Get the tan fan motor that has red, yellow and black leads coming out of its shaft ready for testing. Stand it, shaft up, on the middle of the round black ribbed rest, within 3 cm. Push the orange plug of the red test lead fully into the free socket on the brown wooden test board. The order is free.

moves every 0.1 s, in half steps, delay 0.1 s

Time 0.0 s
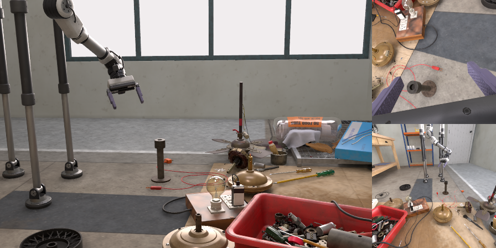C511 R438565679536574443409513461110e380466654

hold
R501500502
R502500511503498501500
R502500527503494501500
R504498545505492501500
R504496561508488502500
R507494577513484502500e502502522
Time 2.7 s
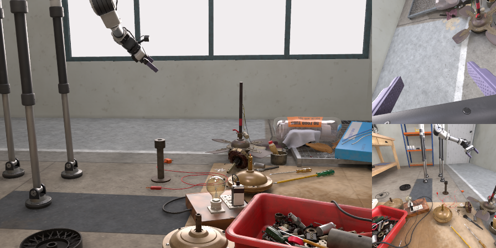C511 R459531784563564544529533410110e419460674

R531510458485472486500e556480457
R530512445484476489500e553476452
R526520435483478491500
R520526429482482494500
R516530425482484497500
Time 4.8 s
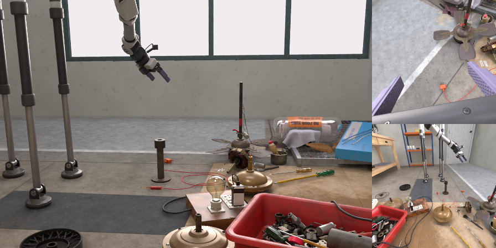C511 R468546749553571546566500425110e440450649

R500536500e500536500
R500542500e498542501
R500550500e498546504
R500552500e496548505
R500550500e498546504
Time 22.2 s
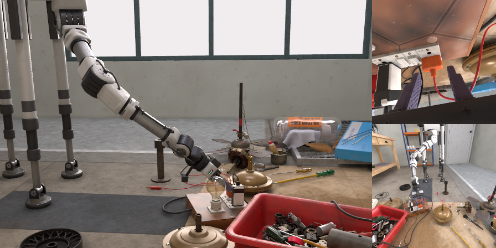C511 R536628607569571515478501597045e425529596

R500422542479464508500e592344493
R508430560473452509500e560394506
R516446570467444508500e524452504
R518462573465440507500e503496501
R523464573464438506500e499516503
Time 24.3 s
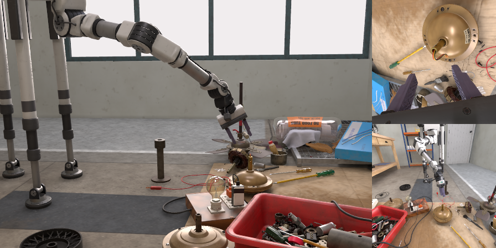C511 R555599659543589514410544496060e463496615

R487504471499504498460e484500477
R479506445500510496460e466512455
R473510428500516496500e460512449
R470514415497520495460
R466520409496522493468
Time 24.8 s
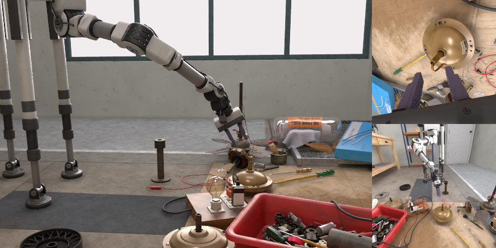C511 R552600649546588510411546502032e458497608

R463528403495526491500
R464530402494528490500
R467532403492528491500
R467536403491530494500e454540474
R469538406491528494500e458540481
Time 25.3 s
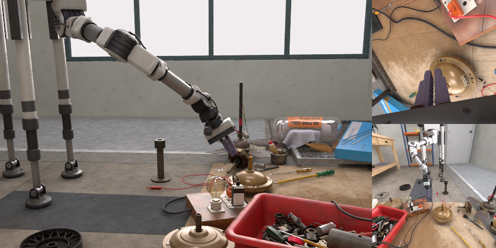C511 R543606625553584495418553519000e445503596

R470542408491526494500e462542488
R474546415491522494500
R482550431493518497500
R490550448496512498500
R497544464497506499500
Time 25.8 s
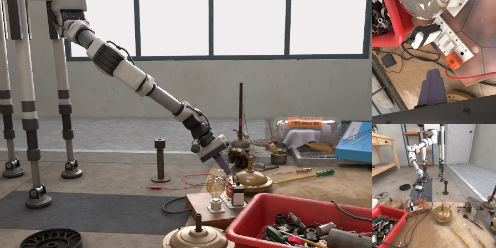C511 R537617603555581478426559532000e436514594

R499534479
R502518492
hold
hold
R500500500499502498500
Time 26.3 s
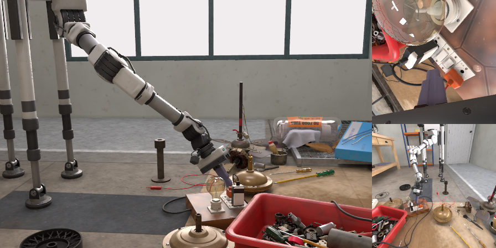C511 R537625598554580475427560534000e436519597

R500502500
R500508500500500500500
R502510499
R502512499
R500512500
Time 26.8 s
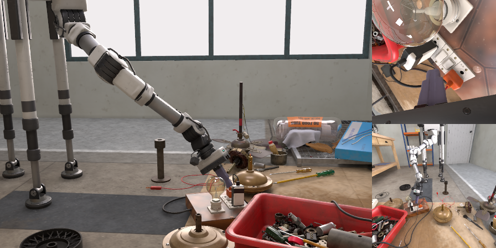C511 R537626597554580475428560534000e436521598

R500512500
R500512500
R502512499
R502512499
R502512499
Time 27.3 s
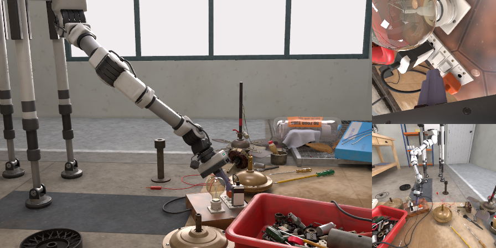C511 R537629597554580475427560534000e437523600

R500510500
R500512500
R500512500
R502512499
R502510499
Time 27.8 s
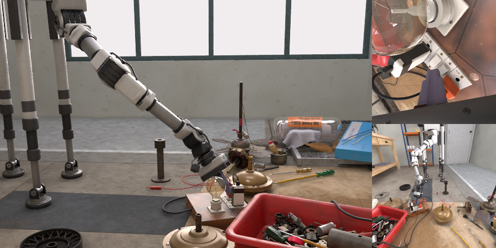C511 R537632597554580475427560534000e438525602

R500512500
R500512500
R502510499
R500508500
R500506500
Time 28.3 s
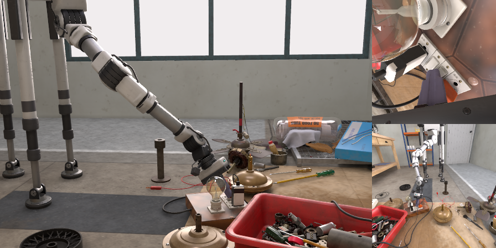C511 R537635597554580475427560534000e439527604

R500506500
R500506500
R500506500
R500506500
R503506501
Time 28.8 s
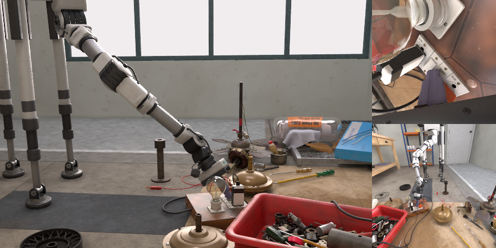C511 R537637597554580475427560534000e439528605

R503508501
R500500500
hold
hold
hold
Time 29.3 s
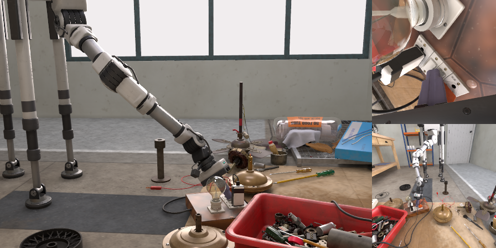C511 R537637597554580475427560534000e439528605

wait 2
R501488502
R499474503
R496460500
R496456500
R496458500
R497464502
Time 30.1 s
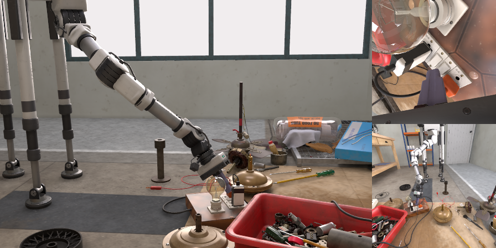C511 R537630597554580475428560534000e436524600

R498480501
hold
hold
hold
R498476513500498500500
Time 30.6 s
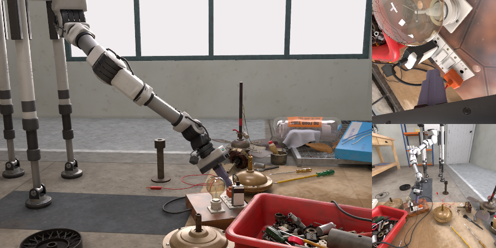C511 R536625598554580475428560534000e435521597

R500452531501496502540
R506436552504488502500e505450478
R514440573505480504500e521448488
R522442590506474506500e530442496
R526446601509472506500e541444506
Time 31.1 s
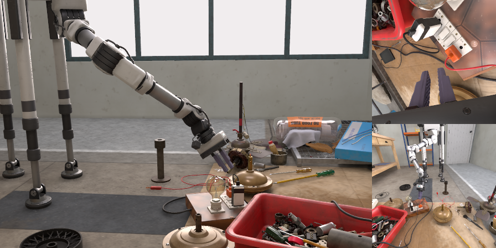C511 R538612610555582482423558528022e436512593

R530450603508468509500
R531454605508466509500
R531458605506466510500
R531460605506468510500
R533466604505470509500e558462549
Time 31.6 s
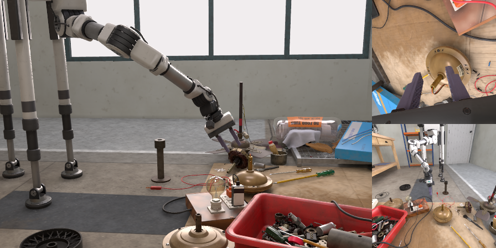C511 R545600637550586502414550507040e448499598

R534474599504472507500
R530490585501478506500
R524502567501484506500
R515506540
hold
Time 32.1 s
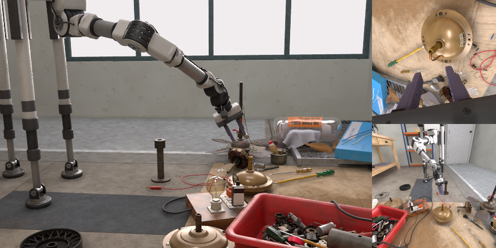C511 R552596658543589514411544491040e460494610

hold
hold
hold
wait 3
R513522502500502500492
R525546506502502499500
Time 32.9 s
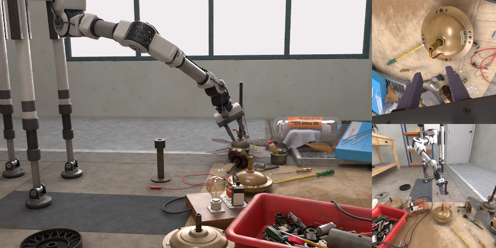C511 R552597659543589514411544491040e461495611

R533568513503504501500e518558552
R538572512e520564565
R539570514e516568572
R535564512e510568571
R528552508e504556565
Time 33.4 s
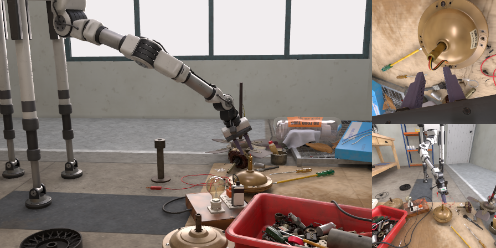C511 R561614662542589514410544493032e464510624

R520540506e503544555
R511522503e499524533
Re501508513
hold
R501498502502502499468
